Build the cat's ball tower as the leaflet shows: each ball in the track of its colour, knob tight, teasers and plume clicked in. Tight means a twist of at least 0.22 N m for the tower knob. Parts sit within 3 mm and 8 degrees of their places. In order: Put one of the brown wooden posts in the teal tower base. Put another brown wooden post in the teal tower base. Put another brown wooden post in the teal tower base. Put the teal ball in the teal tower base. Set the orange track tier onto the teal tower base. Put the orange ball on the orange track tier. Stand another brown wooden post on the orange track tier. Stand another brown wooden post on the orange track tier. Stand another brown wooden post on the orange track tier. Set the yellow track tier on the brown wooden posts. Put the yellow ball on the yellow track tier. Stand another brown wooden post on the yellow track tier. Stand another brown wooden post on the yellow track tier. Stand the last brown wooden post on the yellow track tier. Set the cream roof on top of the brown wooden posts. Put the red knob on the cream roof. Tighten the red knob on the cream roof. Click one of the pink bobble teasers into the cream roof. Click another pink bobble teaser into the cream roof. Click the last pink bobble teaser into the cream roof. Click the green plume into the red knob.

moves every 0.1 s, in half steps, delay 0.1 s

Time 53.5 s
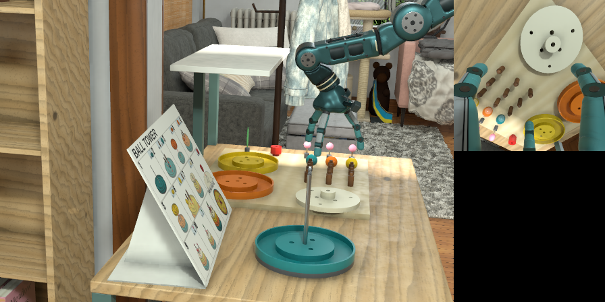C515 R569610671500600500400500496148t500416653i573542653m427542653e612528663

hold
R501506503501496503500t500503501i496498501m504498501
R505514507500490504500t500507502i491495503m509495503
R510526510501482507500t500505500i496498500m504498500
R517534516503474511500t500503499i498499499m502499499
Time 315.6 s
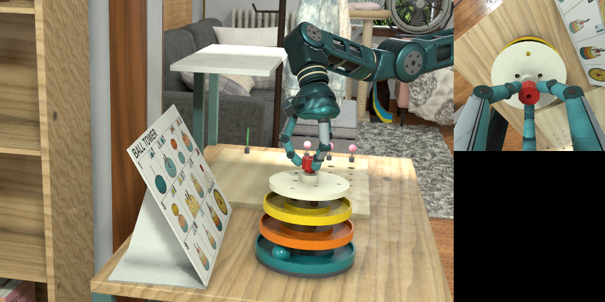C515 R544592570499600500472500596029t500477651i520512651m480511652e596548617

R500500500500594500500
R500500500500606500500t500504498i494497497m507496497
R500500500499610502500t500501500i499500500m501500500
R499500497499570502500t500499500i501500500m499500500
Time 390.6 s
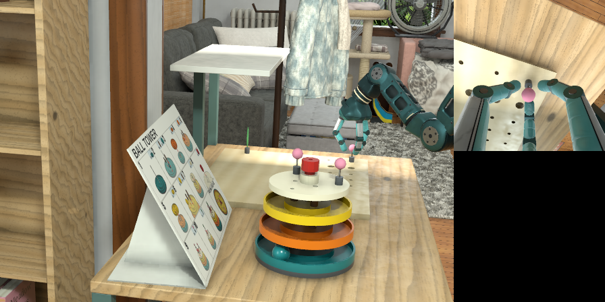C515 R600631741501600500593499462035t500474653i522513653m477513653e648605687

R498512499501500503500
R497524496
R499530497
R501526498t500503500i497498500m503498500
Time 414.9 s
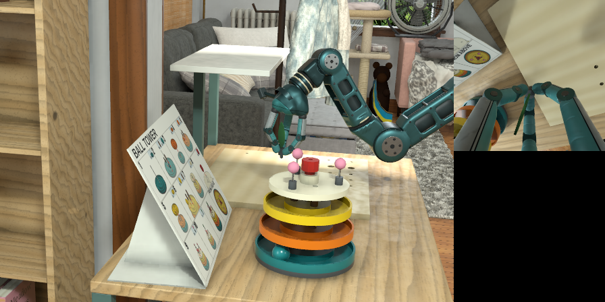C515 R536606644484599495591516539010t500488652i513507652m488507652e605603656

R514464389503470490500i481490488m518491489
R513460391503468490500i481490488m518491489
R513456391503468490500i481490488m519491489
R513454391503468490500i481490488m519491489
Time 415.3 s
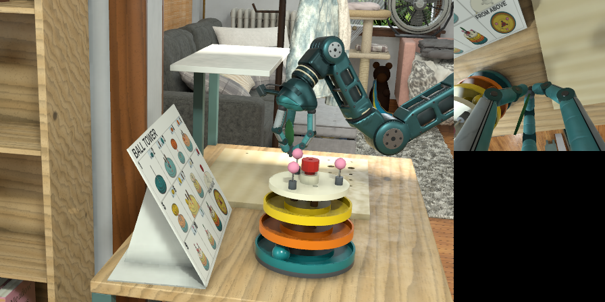C515 R539599621492600495581509558010t500488652i513507652m488507652e600595644

R514452394502468492500i481490488m519491489
R513452396502468492500t500508497i486493493m513495493
R513452396504468493500m513495493
R510456396503468495500t500508496i486493492m513495493
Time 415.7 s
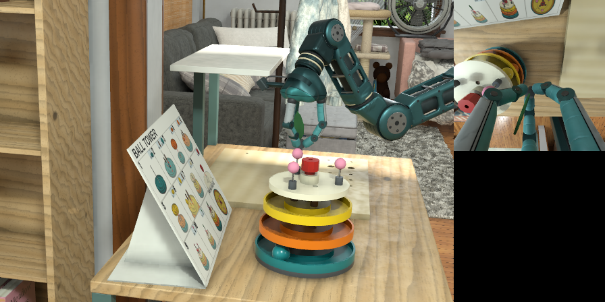C515 R542589599500600497566502575011t500488652i513507652m488507652e596583631

R506462404501470498500i486493492m513495493
R503472413500474500500t500509495i485492491m514494492
R501482421499476502500t500511495i483491490m516493491
R499492429501478503500t500512494i482490489m518492490
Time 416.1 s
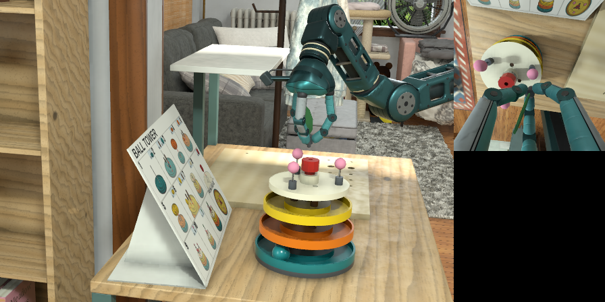C515 R544582580502600499549500587010t500488652i513507652m488507652e595569619

R499502447501482503500t500513494i481490488m519491489
R498508465501486503500i481490488m519492489
R499508486i481490488m519492489
R498502495t500508496i486493492m513495493
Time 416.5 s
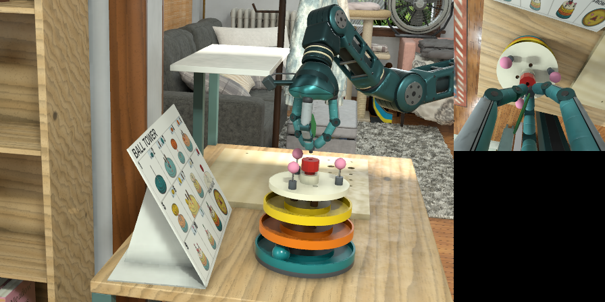C515 R543583570501600501538499593010t500488652i513507652m488507652e597562614

R500500500i486493492m513495493
Ri486493492m513495493
Ri486493492m514495493
Ri486493492m514495493
Ri486493492m514495493
Ri486493492m514495493
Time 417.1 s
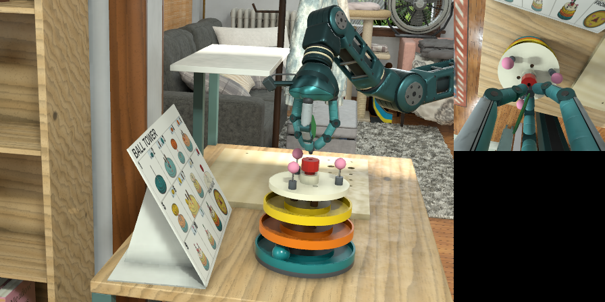C515 R543583570500600500538500593011t500488652i513507652m488507652e597563613

Ri486493492m514495493
Ri486493492m514495493
Ri486493492m514495493
Ri486493492m514495493
R502498501495500502500i486493492m514495493
R504498502488500505500i486493492m514495493
R503500504482500508500i486493492m514495493
R503502504479498509500i486493492m514495493
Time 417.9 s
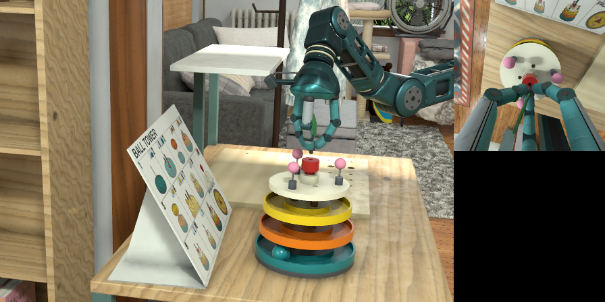C515 R544583570498600495538506592011t500488652i513507652m488507652e597565614

R501502503479498509500i486493492m514495493
R502502501479500509500i486493492m514495493
R502502501483500507500i486493492m514495493
Ri486493492m514495493
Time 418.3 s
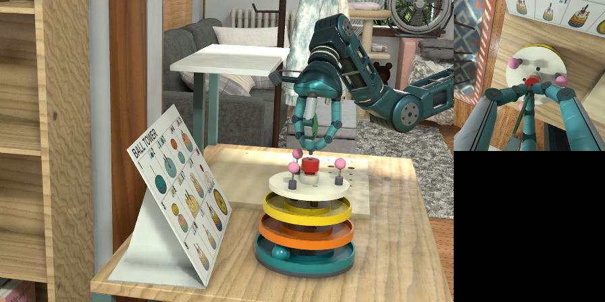C515 R544583570491598480536522591011t500488652i513507652m488507652e598575618

Ri486493492m514495493
Ri486493492m514495493
Ri486493492m514495493
Ri486493492m514495493
R501502498501502498500i486493492m514495493
R499504497i486493492m514495493
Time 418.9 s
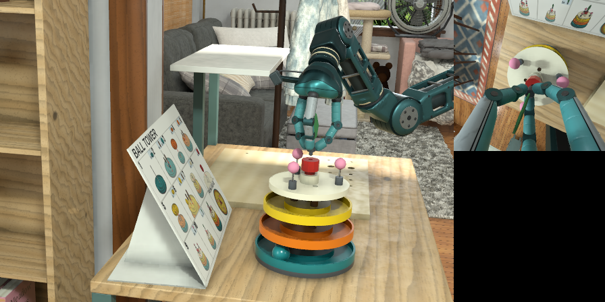C515 R544583570491597478536524590011t500488652i513507652m488507652e598577620

R499506497i486493492m514495493
R500506500i486493492m514495493
Ri486493492m514495493
Ri486493492m514495493
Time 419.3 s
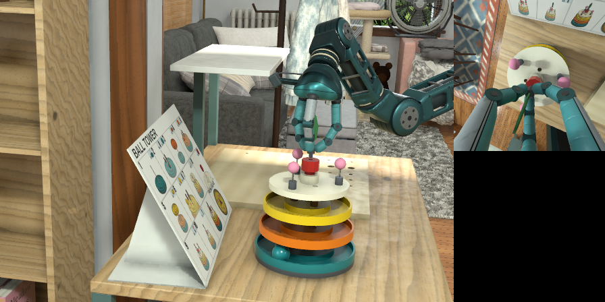C515 R544584569491597478537523590011t500488652i513507652m488507652e598577619

Ri486493492m514495493
Ri486493492m514495493
R500502500i486493492m514495493
R499506502i486493492m514495493
R499510502i486493492m514495493
R499512502i486493492m514495493
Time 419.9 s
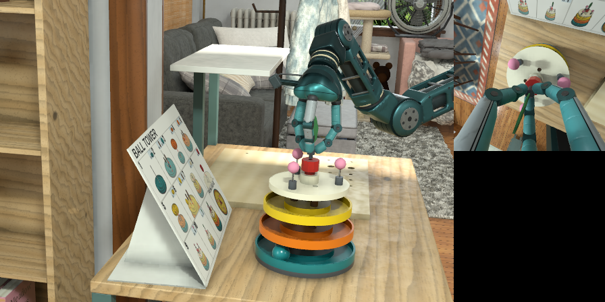C515 R544585570491597478537523590011t500488652i513507652m488507652e598578619

R500512500i486493492m514495493
R500510500i486493492m514495493
R500508500i486493492m514495493
R500506500i486493492m514495493
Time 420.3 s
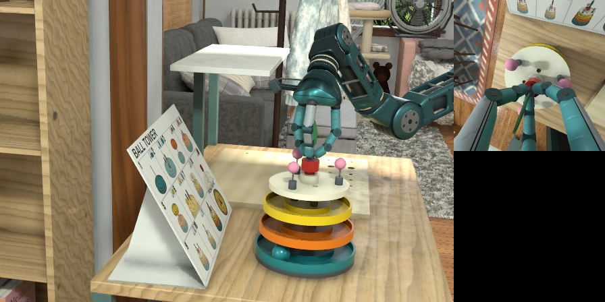C515 R544587570491597478537523590011t500488652i513507652m488507652e599580620

R500504500502498501500i486493492m514495493
Rt500510495i484492491m516494491
R498504499500500500500t500511494i482491489m518493490
Rt500513493i481490488m520492488
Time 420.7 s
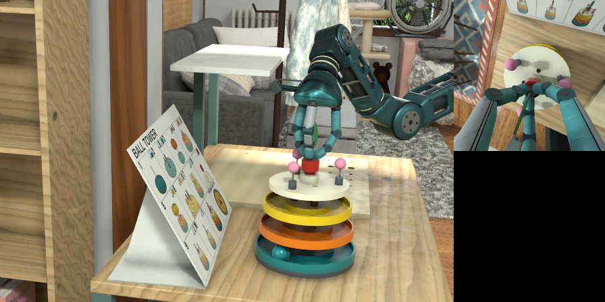C515 R544587570491597479536523590010t500488652i513507652m488507652e599580620

Ri481490488m520492489
R497500501i481490488m520492488
R497498501i481490488m519492488
R497496501i481490488m520492488
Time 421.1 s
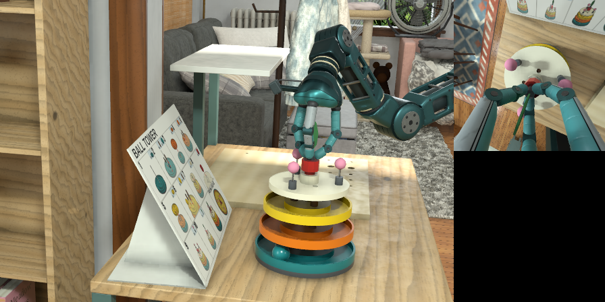C515 R544588570491597478536523590010t500488652i512507652m488507652e599580620

Ri481490488m520492488
Ri481490488m520493489
Ri481490488m520493488
Ri481490488m520493488
Ri481490488m520493488
Rt500506497i490495495m510496495
R497498501t500500501i499500500m501500500
Rt500499500i501500500m499500500
Rt500499500i501501500m499501500
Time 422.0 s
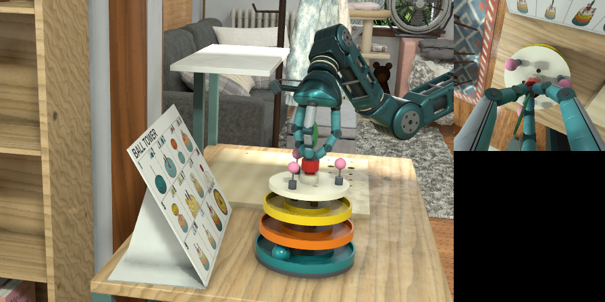C515 R544587570491597479536523590012t500487653i513508652m487508652e599580620

Rt500498499i502501499m499501499
R500500500t500498499m499501499
hold
Ri500500501
R500498500t500495500i502501500m497502500
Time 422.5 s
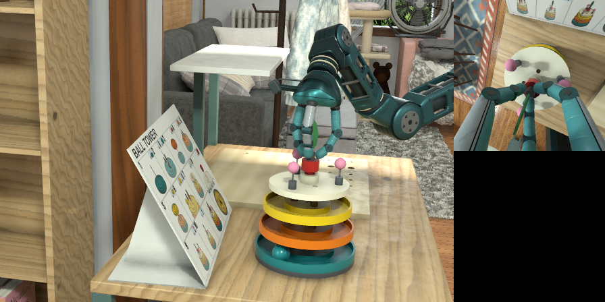C515 R544587570491597478536523590017t500485652i515509651m485509652e599580620

R500490500t500491501i506503501m494504501
R500480500
R500466500i505503501
R500456500t500498500
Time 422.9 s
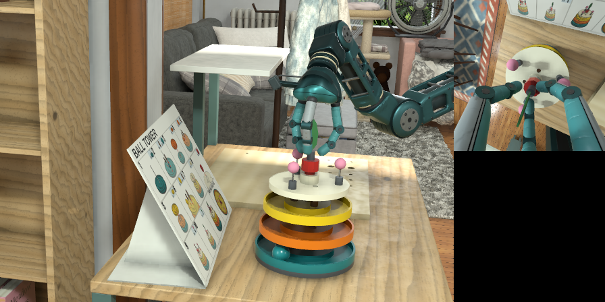C515 R543585570491597478536523590030t500476653i520512652m479512652e598578620

R500452500
R500452500
R502454501
R502454501
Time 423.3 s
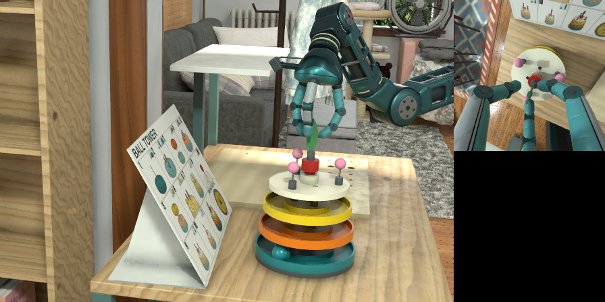C515 R543575570491597478536523590033t500475652i521512653m479512653e596571619

R500456500
R501460503499500502500
R506476514496500507500
R513490532491500513500
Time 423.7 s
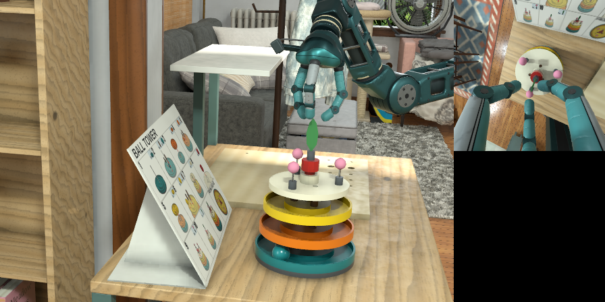C515 R544566570490597478536524590033t500475652i522512653m479512653e595565618

R520506547490498515500
R527516560489498517500
R531530564491500518500
R532542563491500518500
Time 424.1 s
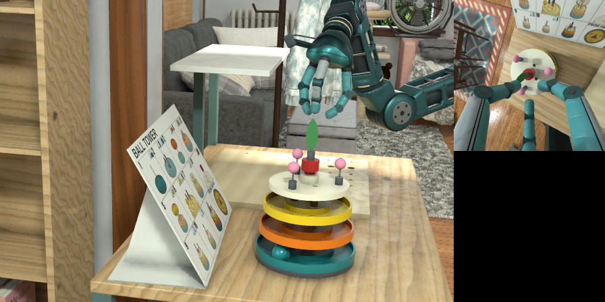C515 R548568580479593470532535588033t500475652i522512653m479512653e595575624

R530542554492500516500
R526538545493500512500
R519528533497502510500
R514520521499500506500
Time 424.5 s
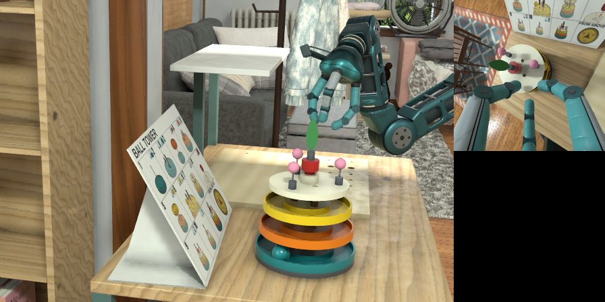C515 R553576590468588465528544586033t500475652i522512653m479512653e600592632

R508510511499500502500
hold
hold
hold
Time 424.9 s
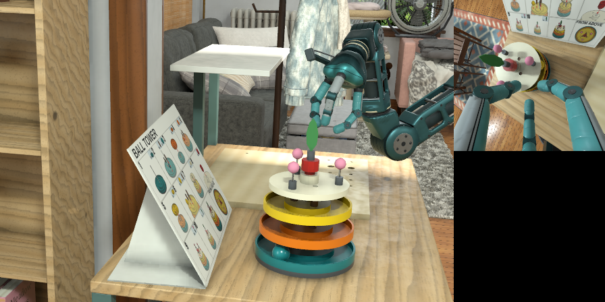C515 R555577592467587465527545585033t500475652i522512653m479512653e602596635

hold
hold
hold
hold
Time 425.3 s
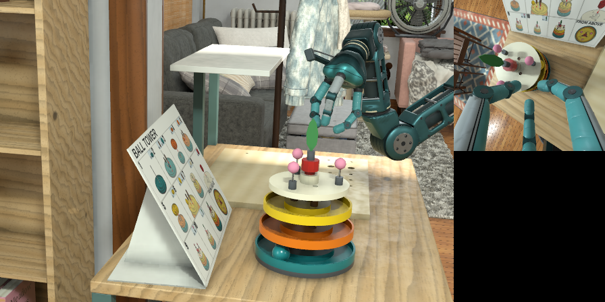C515 R555577592467588465528545585033t500475652i522512653m479512653e602596635

hold
hold
hold
hold
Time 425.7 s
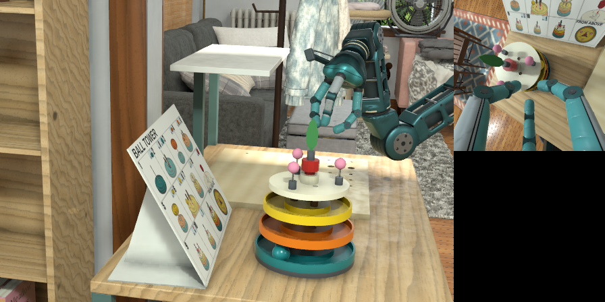C515 R555577592467588465528545585033t500475652i522512653m479512653e602596635

done
